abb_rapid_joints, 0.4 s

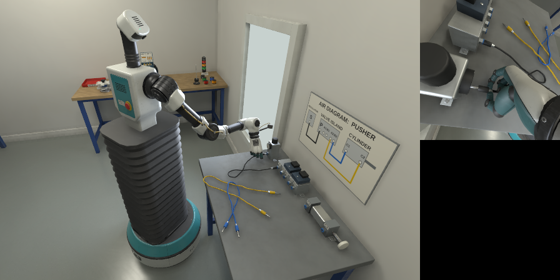R joints 27 21 56 -5 -92 137, 449 -503 23, 32 0 -95, -77 -59 -25, 0, tips 16 36 106, 22 54 108, 7 45 63, -10 43 56, -22 42 51. Torso joints 398. Base. Camera -627 -945 892, 66 51 -55, 61 -79 -1
MoveAbsJ [27.4,21.0,55.7,-4.5,-92.4,136.6], vmax, fine, tool0;
g_MoveTo 0.0;
Set_thumb [15.9,35.8,105.9];
Set_index [22.1,54.3,108.4];
Set_middle [6.8,44.7,62.9];
Set_ring [-9.9,43.0,56.0];
Set_little [-21.8,42.0,51.2];
Set_torso [398.0];
Set_base [0.0,0.0,0.0];

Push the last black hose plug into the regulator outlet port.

MoveAbsJ [31.3,21.3,49.8,-5.3,-89.6,135.5], vmax, fine, tool0;
Set_thumb [19.6,54.2,95.3];
Set_index [22.6,37.2,96.5];
Set_middle [6.8,44.7,62.8];
Set_ring [-10.1,42.8,56.0];
Set_little [-21.1,41.1,52.0];
Set_base [0.1,-0.1,0.0];
